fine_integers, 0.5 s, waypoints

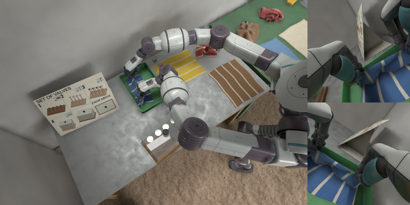R 1034 -131 81, 14 17 -98, 68 70 22, 0, tips 21 47 153, 26 66 155, 6 62 155. L 926 -6 84, 29 24 -93, -72 -59 -38, 0, tips 20 -49 154, 31 -64 156, 6 -62 154. Base. Camera 611 533 1268, 17 -39 -91, -96 -27 -6
103410,-13110,8126,11469,28333,3217,0,2060,4708,15345,2592,6564,15462,601,6195,15465,92629,-627,8415,-25143,11944,-2382,0,2005,-4866,15352,3116,-6430,15550,633,-6236,15420,0,0,0

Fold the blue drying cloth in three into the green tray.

101396,-14901,6070,11721,28227,3099,0,2519,7804,14016,2904,4487,14507,657,5121,14884,90894,-2318,6328,-25133,12251,-2319,0,2468,-8010,14015,2803,-4137,14540,674,-5332,14922,-5,26,-2
